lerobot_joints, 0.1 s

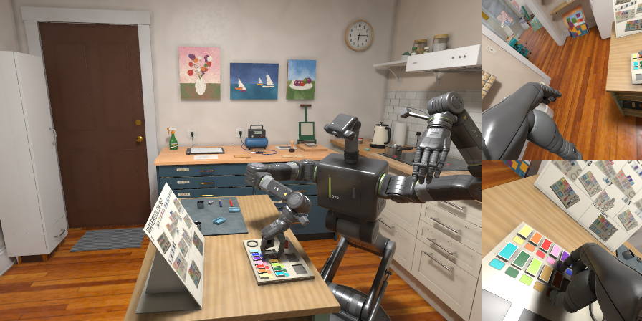R joints 107 18 -98 94 60 -98 115, 572 -71 33, 2 2 -100, 77 -63 1, 24, tips 14 21 124, 15 74 125, 7 44 65, -10 42 58, -22 41 52. L joints 139 60 -65 95 93 -115 36, 414 343 398, 0 0 -100, -100 0 0, 96, tips 15 12 123, 21 -106 124, 4 -106 125, -13 -107 122, -28 -104 102. Torso joints 165. Base. Camera 1378 493 632, -72 -65 -23, -67 74 0
{"right_j1.pos": 106.5, "right_j2.pos": 18.4, "right_j3.pos": -98.1, "right_j4.pos": 94.5, "right_j5.pos": 60.2, "right_j6.pos": -97.8, "right_j7.pos": 114.9, "right_grip.pos": 25, "right_thumb_x.pos": 14.4, "right_thumb_y.pos": 20.5, "right_thumb_z.pos": 124.2, "right_index_x.pos": 14.8, "right_index_y.pos": 74.1, "right_index_z.pos": 125.5, "right_middle_x.pos": 6.5, "right_middle_y.pos": 44.5, "right_middle_z.pos": 64.6, "right_ring_x.pos": -10.3, "right_ring_y.pos": 41.8, "right_ring_z.pos": 57.5, "right_little_x.pos": -21.6, "right_little_y.pos": 40.9, "right_little_z.pos": 51.9, "left_j1.pos": 138.6, "left_j2.pos": 60.4, "left_j3.pos": -64.9, "left_j4.pos": 95.3, "left_j5.pos": 93.0, "left_j6.pos": -115.4, "left_j7.pos": 35.6, "left_grip.pos": 100, "left_thumb_x.pos": 15.0, "left_thumb_y.pos": 12.0, "left_thumb_z.pos": 123.1, "left_index_x.pos": 21.1, "left_index_y.pos": -105.7, "left_index_z.pos": 124.2, "left_middle_x.pos": 4.0, "left_middle_y.pos": -106.2, "left_middle_z.pos": 125.3, "left_ring_x.pos": -12.6, "left_ring_y.pos": -106.9, "left_ring_z.pos": 121.5, "left_little_x.pos": -28.2, "left_little_y.pos": -104.4, "left_little_z.pos": 102.2, "t1.pos": 165.0, "forward.pos": 0.0, "left.pos": 0.0, "turn_left.pos": 0.0}

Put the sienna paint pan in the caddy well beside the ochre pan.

{"right_j1.pos": 108.6, "right_j2.pos": 20.5, "right_j3.pos": -96.9, "right_j4.pos": 96.6, "right_j5.pos": 61.7, "right_j6.pos": -98.9, "right_j7.pos": 113.2, "right_grip.pos": 30, "right_thumb_x.pos": 14.5, "right_thumb_y.pos": 17.0, "right_thumb_z.pos": 124.2, "right_index_x.pos": 14.8, "right_index_y.pos": 77.0, "right_index_z.pos": 125.5, "right_middle_x.pos": 6.5, "right_middle_y.pos": 43.9, "right_middle_z.pos": 72.2, "right_ring_x.pos": -10.3, "right_ring_y.pos": 40.2, "right_ring_z.pos": 64.5, "right_little_x.pos": -21.3, "right_little_y.pos": 40.1, "right_little_z.pos": 56.9, "left_j1.pos": 138.6, "left_j2.pos": 60.4, "left_j3.pos": -64.9, "left_j4.pos": 95.3, "left_j5.pos": 93.0, "left_j6.pos": -115.5, "left_j7.pos": 35.6, "left_grip.pos": 100, "left_thumb_x.pos": 15.0, "left_thumb_y.pos": 12.0, "left_thumb_z.pos": 123.1, "left_index_x.pos": 21.1, "left_index_y.pos": -105.7, "left_index_z.pos": 124.2, "left_middle_x.pos": 4.0, "left_middle_y.pos": -106.2, "left_middle_z.pos": 125.3, "left_ring_x.pos": -12.6, "left_ring_y.pos": -106.9, "left_ring_z.pos": 121.5, "left_little_x.pos": -28.2, "left_little_y.pos": -104.4, "left_little_z.pos": 102.2, "t1.pos": 165.0, "forward.pos": 0.0, "left.pos": -0.1, "turn_left.pos": 0.0}
